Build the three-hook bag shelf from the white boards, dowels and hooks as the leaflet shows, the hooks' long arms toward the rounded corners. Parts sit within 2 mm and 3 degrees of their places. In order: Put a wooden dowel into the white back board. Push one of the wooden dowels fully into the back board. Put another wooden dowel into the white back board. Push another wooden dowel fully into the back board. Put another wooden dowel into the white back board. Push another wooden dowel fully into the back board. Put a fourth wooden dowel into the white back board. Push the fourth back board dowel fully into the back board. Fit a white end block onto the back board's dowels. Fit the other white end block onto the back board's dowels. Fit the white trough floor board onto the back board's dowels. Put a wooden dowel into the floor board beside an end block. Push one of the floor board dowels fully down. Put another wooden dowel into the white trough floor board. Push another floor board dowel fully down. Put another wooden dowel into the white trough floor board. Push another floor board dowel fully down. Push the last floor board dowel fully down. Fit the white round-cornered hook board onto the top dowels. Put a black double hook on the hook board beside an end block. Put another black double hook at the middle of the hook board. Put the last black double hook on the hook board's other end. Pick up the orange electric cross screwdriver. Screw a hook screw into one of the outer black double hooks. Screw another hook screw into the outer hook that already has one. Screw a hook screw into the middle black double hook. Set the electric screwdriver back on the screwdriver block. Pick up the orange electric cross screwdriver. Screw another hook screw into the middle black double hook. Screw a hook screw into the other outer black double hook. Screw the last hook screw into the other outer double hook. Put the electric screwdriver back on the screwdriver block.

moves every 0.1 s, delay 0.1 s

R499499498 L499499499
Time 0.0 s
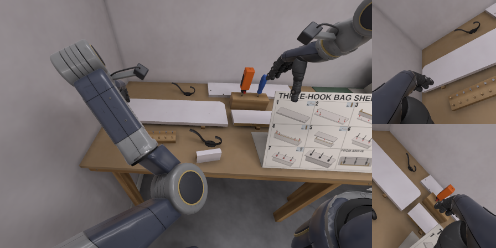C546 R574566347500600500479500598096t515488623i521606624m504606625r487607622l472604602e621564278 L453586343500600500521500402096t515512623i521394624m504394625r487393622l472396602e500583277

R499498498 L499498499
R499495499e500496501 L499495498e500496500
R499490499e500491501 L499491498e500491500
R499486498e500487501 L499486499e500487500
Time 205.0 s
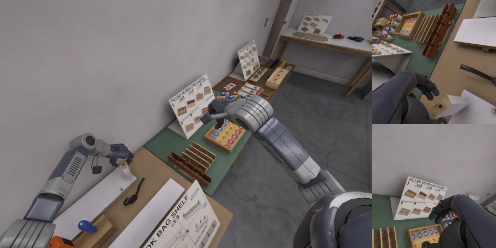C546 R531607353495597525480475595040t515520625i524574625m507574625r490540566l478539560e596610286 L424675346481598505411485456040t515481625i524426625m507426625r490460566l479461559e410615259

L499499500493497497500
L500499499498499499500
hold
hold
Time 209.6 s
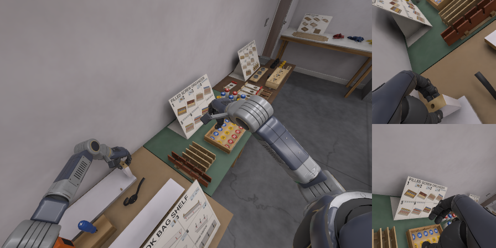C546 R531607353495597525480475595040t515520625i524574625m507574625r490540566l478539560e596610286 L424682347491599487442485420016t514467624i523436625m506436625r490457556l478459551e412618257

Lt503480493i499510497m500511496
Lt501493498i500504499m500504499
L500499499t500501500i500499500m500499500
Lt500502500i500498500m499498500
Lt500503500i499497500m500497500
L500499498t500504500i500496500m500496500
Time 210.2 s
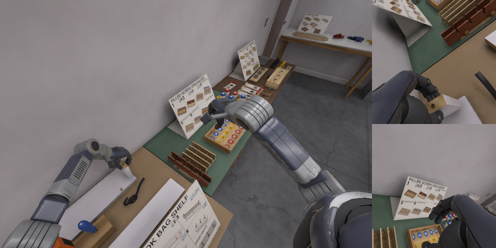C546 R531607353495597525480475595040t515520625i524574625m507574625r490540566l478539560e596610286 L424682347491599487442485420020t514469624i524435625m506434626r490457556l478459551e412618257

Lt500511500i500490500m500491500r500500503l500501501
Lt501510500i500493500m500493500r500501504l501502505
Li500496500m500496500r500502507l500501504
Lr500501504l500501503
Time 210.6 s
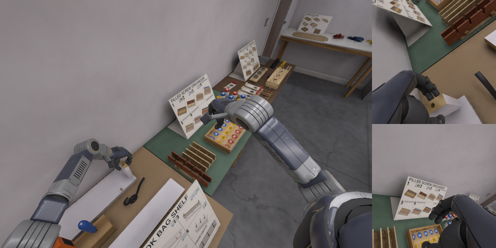C546 R531607353495597525480475595040t515520625i524574625m507574625r490540566l478539560e596610286 L424682347491599487442485420037t514478625i524426625m506426626r490458558l478460553e412618257

Lr500499503l500500502
Lr500500502
Lr500500502l501500502
hold
L500498499r500500502l500500502
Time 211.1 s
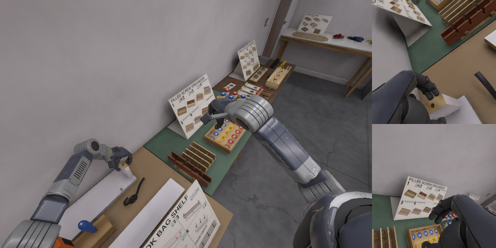C546 R531607353495597525480475595040t515520625i524574625m507574625r490540566l478539560e596610286 L424682347491599487442485420040t515481624i524426625m506425626r490459564l478461557e412618257

L500495499l500500502
L501490499r500501501
L503485502
L505483506
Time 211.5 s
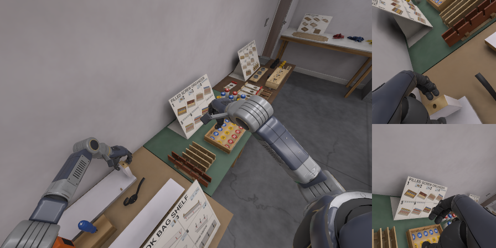C546 R531607353495597525480475595040t515520625i524574625m507574625r490540566l478539560e596610286 L424679347491599487442485420040t515481624i524426625m506425626r490459566l478461559e412618257

L509490511
L511499514
L508506510
L503510503
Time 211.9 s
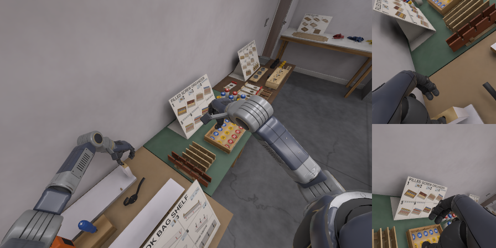C546 R531607353495597525480475595040t515520625i524574625m507574625r490540566l478539560e596610286 L428677352491599487442484420040t515481624i524426625m506425626r490460566l478461559e413616262

L500511499
L499513497
L499517496t500498500
L498521496t500497500
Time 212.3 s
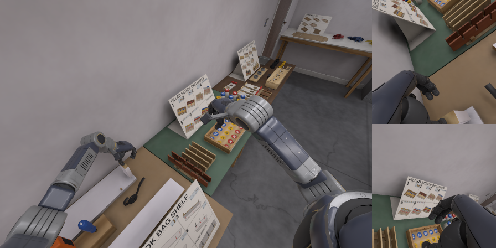C546 R531607354495597525480474595040t515520625i524574625m507574625r490540566l478539560e596610287 L428679354491599487442484420042t515483624i524426625m506425626r490460566l478461559e414615265

L498524496
L498525496t500495500
L498524494
Lt499491500
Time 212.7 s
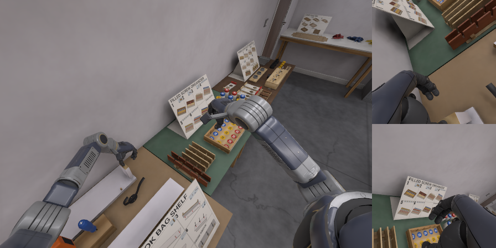C546 R530607354495597525480474595040t515520625i524574625m507574625r490540566l478539560e595610287 L428682356490599486443483420046t515487624i524426625m506425626r490460566l478461559e415614268

L496521492t500489500
Lt500488500
L496519493t500487500
L497511493t499486500
L497502493t499486500
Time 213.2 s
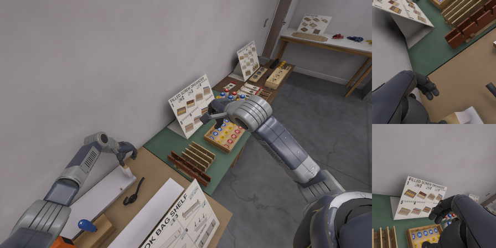C546 R530607354495597525480474595040t515520625i524574625m507574625r490540566l478539560e595610288 L427682356489598486443482420045t516485624i524426625m506425626r490460566l478461559e415614269

L498495495t499487500e493504489
L499489497
L500489497t500499500
Lt500507500
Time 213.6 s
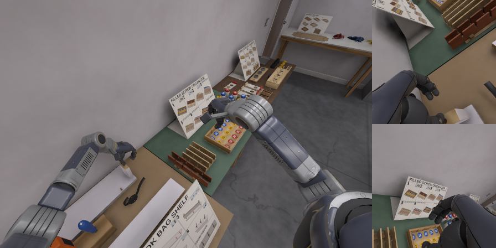C546 R531607354495597525480475595040t515520625i524574625m507574625r490540566l478539560e596609286 L428679353491599486442483420031t514472624i524426625m506425626r490460566l478461559e414615264

L501497497t501509500
hold
hold
Lt500505500i499495501m500505497
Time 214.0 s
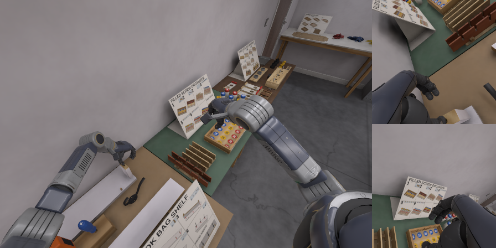C546 R531607353495597525480474595040t515520625i524574625m507574625r490540566l478539560e596609286 L428678353491599487442485420038t515479624i524426625m506425626r490460566l478461559e413615263

L500500499t499514502i497485502m499518487
Lt500524501i496478501m499530467
Lt500526498i493475497m500524458
Lt501519496i494483496m501512464
